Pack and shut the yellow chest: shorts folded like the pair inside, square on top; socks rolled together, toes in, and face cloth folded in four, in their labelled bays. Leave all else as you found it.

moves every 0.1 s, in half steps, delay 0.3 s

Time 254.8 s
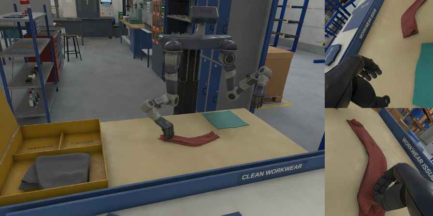C524 R512700576515599493589483457002t515541623i521557625m504557625r487552622l472554609e518667651 L659659621500600500547500588050t515486624i521421625m504421625r487420621l472418610e641663681

R481502525503504500500
R482504524503506500500
R483504522500506500500
R483504522500506500500
R484504521
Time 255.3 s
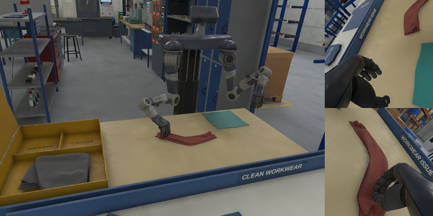C524 R507700582515599492586483453002t515540623i521558625m504557625r487552622l472554609e519667654 L659659621500600500547500588050t515486624i521421625m504421625r487420621l472418610e641663681

R486502522500504500500
R490502515
hold
hold
hold
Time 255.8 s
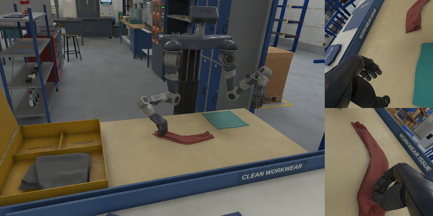C524 R504700587515598491584482449002t515540623i521558625m504557625r487552622l472554609e521666656 L659659621500600500547500588050t515486624i521421625m504421625r487420621l472418610e641663681

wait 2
R500504500 B499500500
R501504498 B498499500
R503504497 B497499500
R504504495 B496499500
R505504494 B495499500
R507504492 B495498500
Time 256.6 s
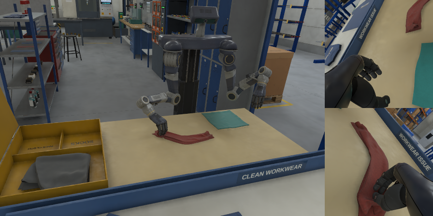C524 R504700587515598491584483449002t515540623i521558625m504557625r487552622l472554609e520666657 L659660621500600500547500588050t515486624i521421625m504421625r487420621l472418610e640663682

R507504492 B495498500
R506504490 B494498500
R508504488 B492498500
R511504488 B492497500
R511504488 B491497500
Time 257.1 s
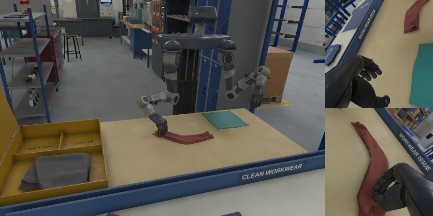C524 R504700587515598491584483449002t515540623i521558625m504557625r487552622l472554609e518666659 L657659623500600500547500588050t515486624i521421625m504421625r487420621l472418610e638663685

R510504485 B491497500
R512504484 B490497500
R513504482 B490496500
R514504481 B489496500
R514504481 B488496500
